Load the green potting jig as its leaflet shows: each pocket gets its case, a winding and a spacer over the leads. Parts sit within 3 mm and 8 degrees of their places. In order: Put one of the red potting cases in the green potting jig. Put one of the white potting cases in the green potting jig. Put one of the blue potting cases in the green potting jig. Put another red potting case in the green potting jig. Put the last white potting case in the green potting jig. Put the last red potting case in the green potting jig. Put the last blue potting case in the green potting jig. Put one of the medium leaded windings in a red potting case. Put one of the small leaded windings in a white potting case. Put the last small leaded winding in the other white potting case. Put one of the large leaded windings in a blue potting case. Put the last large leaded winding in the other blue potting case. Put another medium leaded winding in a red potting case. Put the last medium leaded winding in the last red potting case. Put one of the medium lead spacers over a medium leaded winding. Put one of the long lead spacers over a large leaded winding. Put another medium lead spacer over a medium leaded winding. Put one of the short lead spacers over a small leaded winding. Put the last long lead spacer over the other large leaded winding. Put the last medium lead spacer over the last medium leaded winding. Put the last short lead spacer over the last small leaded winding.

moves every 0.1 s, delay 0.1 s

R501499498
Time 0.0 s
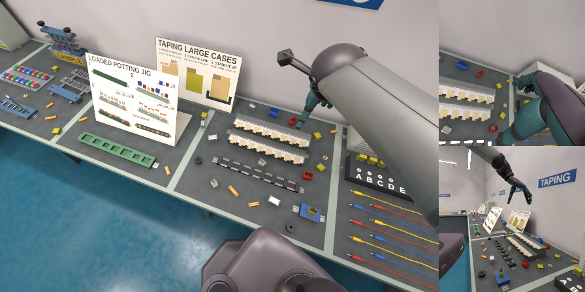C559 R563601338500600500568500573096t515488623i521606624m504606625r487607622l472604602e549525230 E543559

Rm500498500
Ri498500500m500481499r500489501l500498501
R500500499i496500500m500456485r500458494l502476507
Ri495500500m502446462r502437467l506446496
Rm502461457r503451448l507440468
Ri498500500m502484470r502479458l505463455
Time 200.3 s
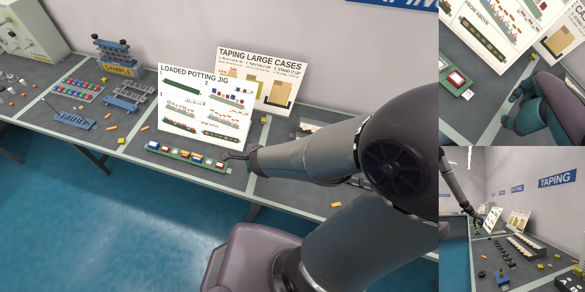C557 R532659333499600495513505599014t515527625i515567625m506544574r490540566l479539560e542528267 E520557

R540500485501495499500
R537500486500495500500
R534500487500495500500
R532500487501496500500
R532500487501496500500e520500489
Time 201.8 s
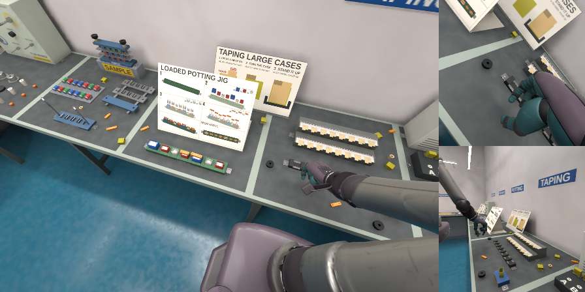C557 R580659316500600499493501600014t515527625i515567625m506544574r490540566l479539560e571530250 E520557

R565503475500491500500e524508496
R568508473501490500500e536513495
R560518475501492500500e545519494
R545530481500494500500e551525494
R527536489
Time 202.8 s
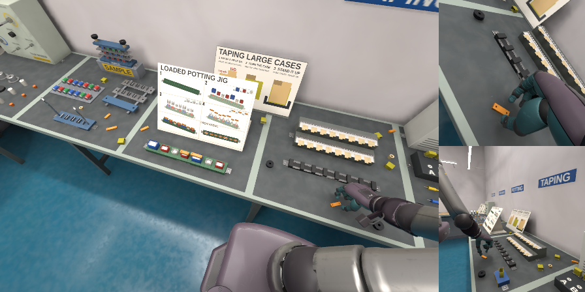C557 R611674304500600500479500598014t515527625i515567625m506544574r490540566l479539560e598544246 E520557

hold
hold
hold
R498500500
hold
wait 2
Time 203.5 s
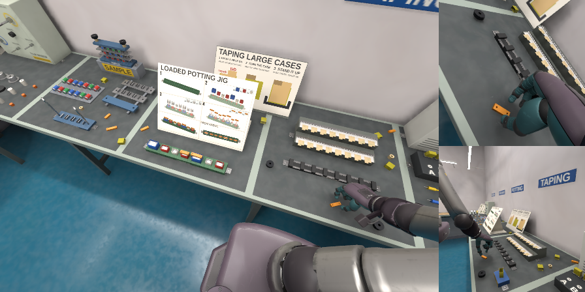C557 R610675304500600500479500598014t515527625i515567625m506544574r490540566l479539560e598544246 E520557

R499507500
R499514500t501506499i500496500
R500518500
R500516500t500505500i500496500
R499510500t500503500i500496500
R499505499t499503500i500496500
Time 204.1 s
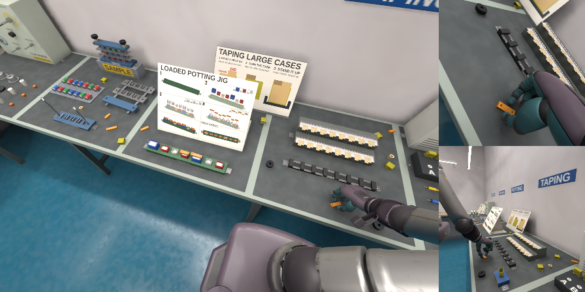C557 R610681304500600500479500598006t515532624i515563625m506544574r490540566l479539560e605549244 E520557

Rt500504500i501496500
Rt500504500i501495500
Rt500504500i501494500
Rt500501499i500497499
Rt500502499i500496498m500500498r500500498l500500499
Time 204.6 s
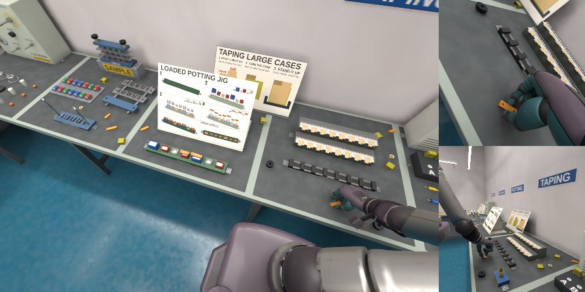C557 R610681305500600500479500598001t515536625i516560627m506544574r490540566l479539560e605549244 E520557

R499500498t501504499i501494498m500500497l500500498
R499490499r500501498e491491501
R498477500i501495499r500501498l501500498
R490461503500501500500
R477453507500502500500
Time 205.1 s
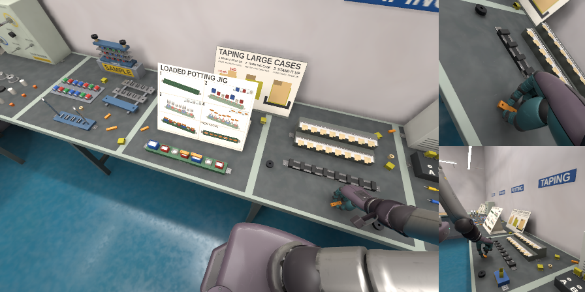C557 R610676305500600500479500598001t515535625i516559626m507544571r490541563l479539557e598544246 E520557

R458460514500505500500
R444473520500508500500e455476502
R444488519500508500500
R453495515500507500500
R460499512500506501500
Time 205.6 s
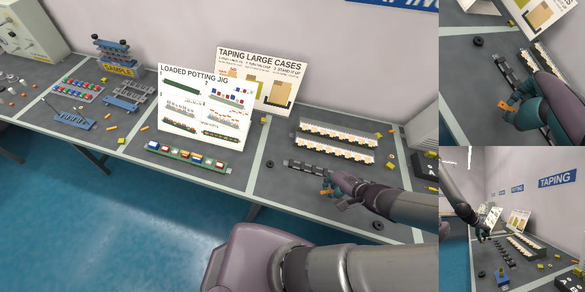C557 R591663312501600500489500599001t515535625i516559626m507544571r490541563l479539557e581533247 E520557

R461499512500505501500e489496510
R459499513499505501500e476492524
R458499514500506500500e466490532
R457499515500507500500e465491531
R457499515501507500500e467493526
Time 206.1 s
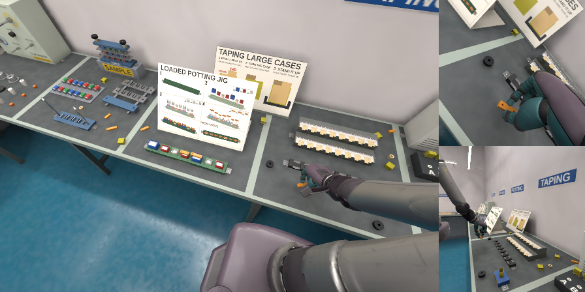C557 R572662318500600499497501600001t515535625i516559626m507544571r490541563l479539557e570530256 E520557

R457498515501507500500e469495523
R456499515500507500500e471497520
R456499515500506500500e473498519
R455499515500506501500e475500518
R455499515500506501500e476501517
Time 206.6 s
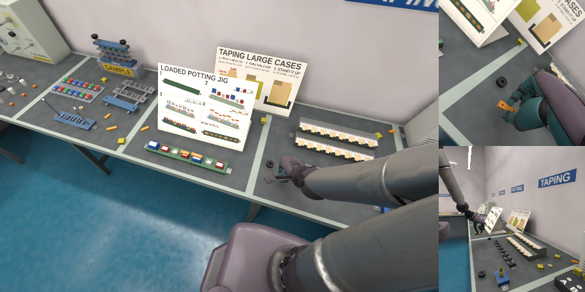C557 R553662325500600499507501600001t515535625i516559626m507544571r490541563l479539557e557529266 E520557

R453499516500507501500e474502518
R449499517500508500500e473503519
R444498519500508500500
R438499520499509500500
R433499521499509501500
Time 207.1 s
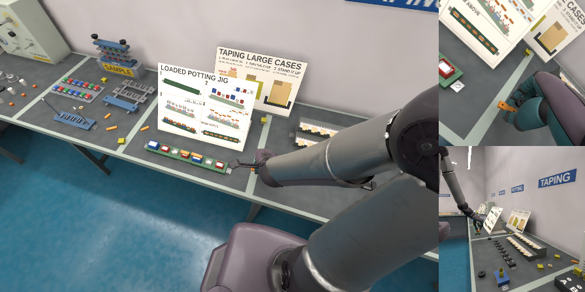C557 R530662334500600499518501598001t515535625i516559626m507544571r490541563l479539557e546530275 E520557

R433500521499509501500
R439502518500508501500
R453505514500507501500
R469508509500505501500
R484507505
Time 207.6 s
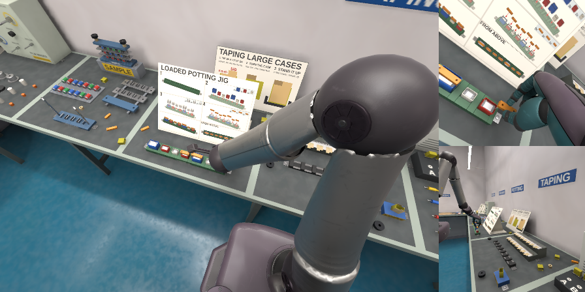C557 R503663342499600498530502595001t515535625i516559626m507544571r490541563l479539557e536537288 E520557

hold
hold
hold
R501499498500501500500
hold
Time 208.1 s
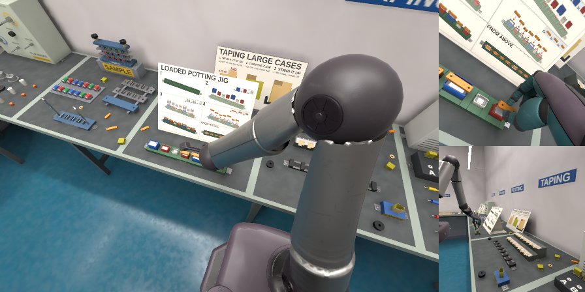C557 R501664343499600498532502595001t515535625i516559626m507544571r490541563l479539557e535538290 E520557

R500501499499501500500
R501503500497501501500
R501506501496501501500
R501506501
R501506500
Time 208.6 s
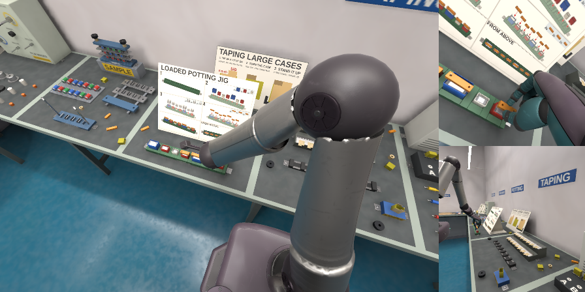C557 R501666344498600495533506594001t515535625i516559626m507544571r490541563l479539557e535539292 E520557

R501507499499500500500
R501508498
R501509499
R501507499
hold
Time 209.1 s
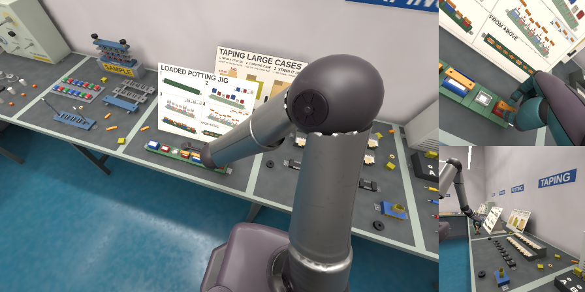C557 R501670344498600494533507594001t515535625i516559626m507544571r490541563l479539557e534541295 E520557

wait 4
R501499498
hold
hold
R501499499
hold
hold
Rt500503500i500498500m500500499
Rt500499500i500499500m500500499
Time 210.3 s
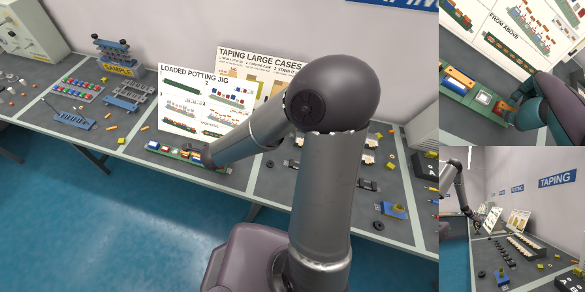C557 R501670343498600494533507594001t515535625i516559626m507544571r490541563l479539557e534541295 E520557

Rt500498500i500502500m500500501
Rt500496499i500504499m500500501
Rt500497500
Rt500497500r500500501l500500501
Rt500499500i499501500m500500501r500500502l500500502
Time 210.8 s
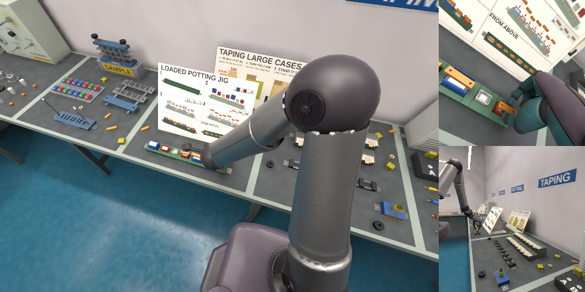C557 R501670343498600494533507594008t515531625i516563625m507544572r490541563l479539557e534541295 E520557

Rm500500502
R503495499t500497500i499503500r500500502
R507486500l500500501
R519478502500497498500i500502500
R534475506500493495500
R550478509499490492500
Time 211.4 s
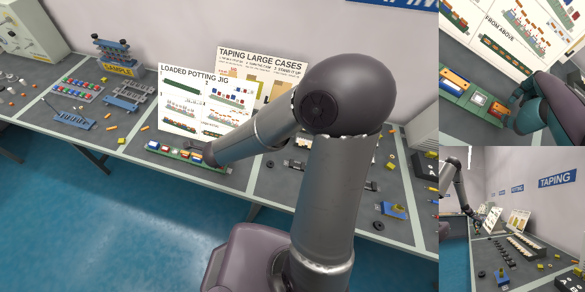C557 R505665344499600494531506595012t515528625i515566625m507544574r490541566l479539559e539537289 E520557

R561484511499488491500
R566488512499487491500t500499500i500501500
R568490513500487491500
R568490512500487491500
R568490512501487490500
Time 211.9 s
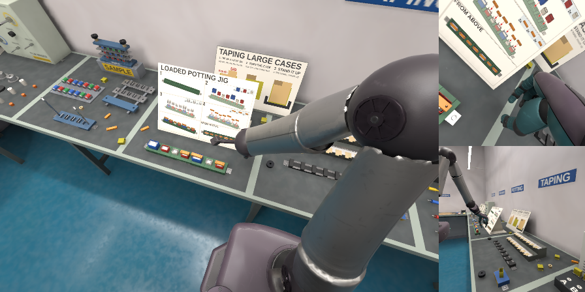C557 R533659350514599494513504599013t515527625i515566625m507544574r490541566l479539559e548532280 E520557

R569490512501487490500
R569489512502487490500
R569489512502487491500
R568490511502487491500
R566491511502488491500
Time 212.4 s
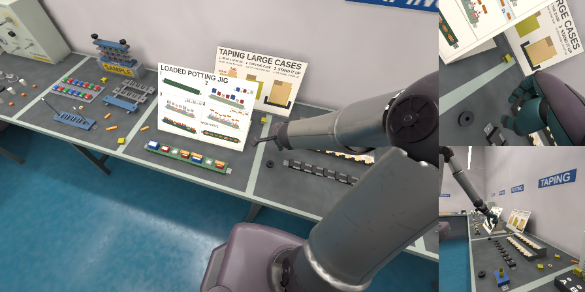C557 R564654356529596500493502600013t515527625i515566625m507544574r490541566l479539559e556532277 E520557

R562493510502490492500
R552497508503492494500
R538502505503493495500
R523504503502494496500
R510503501
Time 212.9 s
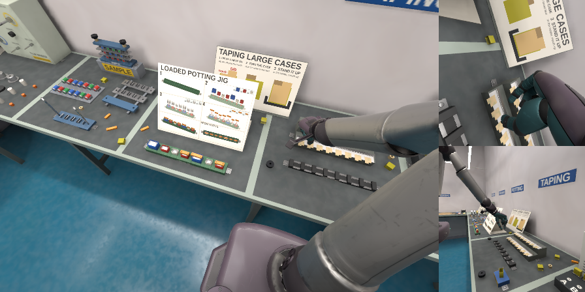C557 R588653360539592508479501598013t515527625i515566625m507544574r490541566l479539559e573535275 E520557

R503501500
hold
hold
B501499500
B506493501
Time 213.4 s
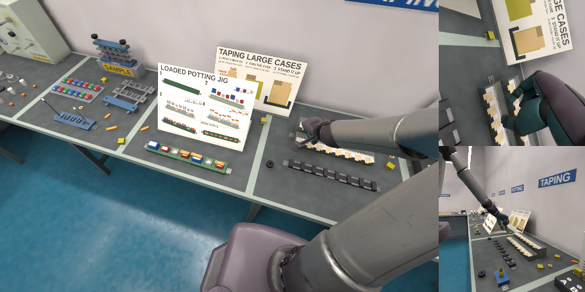C557 R590654361540591509477501597013t515527625i515566625m507544574r490541566l479539559e575536275 E520557

B514482502
R502500500 B524469503
B531461504
B533458505
B531461505
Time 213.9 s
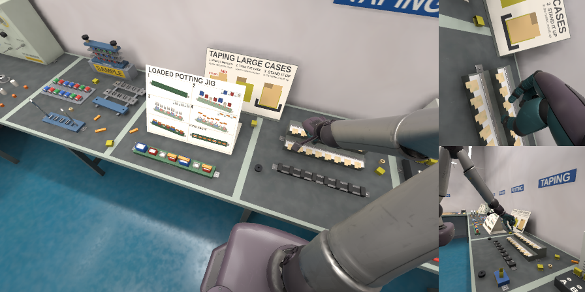C557 R590654361540591509477501597013t515527625i515566625m507544574r490541566l479539559e574536275 E520557

B524469504
B515481502
hold
hold
hold
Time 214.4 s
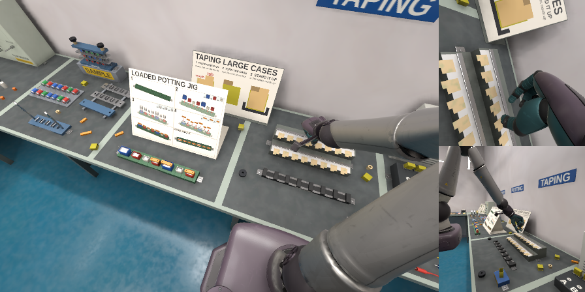C557 R589654360540591509477501597013t515527625i515566625m507544574r490541566l479539559e574535275 E520557

hold
hold
hold
hold
R511500501
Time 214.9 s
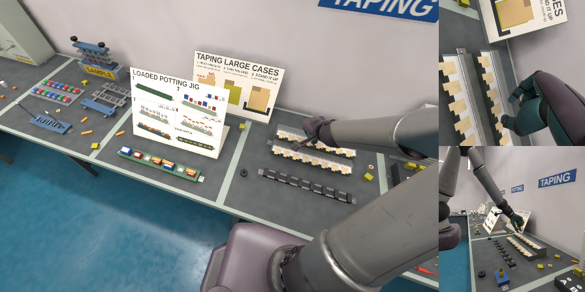C557 R590654361540591509477501597013t515527625i515566625m507544574r490541566l479539559e574536275 E520557

R524501504
R543503507
R556504510
R567504511
R572504512
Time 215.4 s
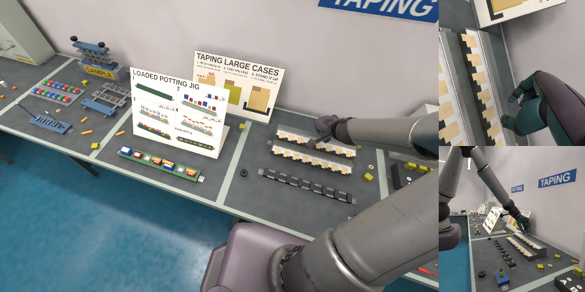C557 R609655365540591509477501597013t515527625i515566625m507544574r490541566l479539559e585541276 E520557

R574504513
R575504513
R575504513
R574504513e529530512
R574504513e527533515
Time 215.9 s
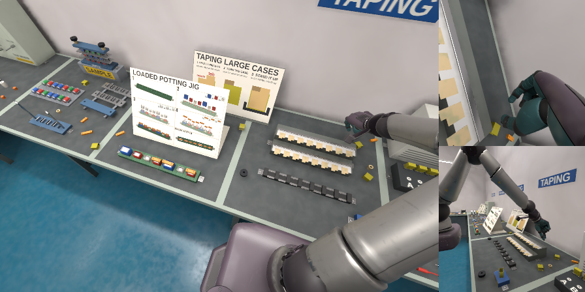C557 R642657371540591509477501597013t515527625i515566625m507544574r490541566l479539559e600553279 E520557

R573505513
R572509513
R567515512
R553525510
R537533506
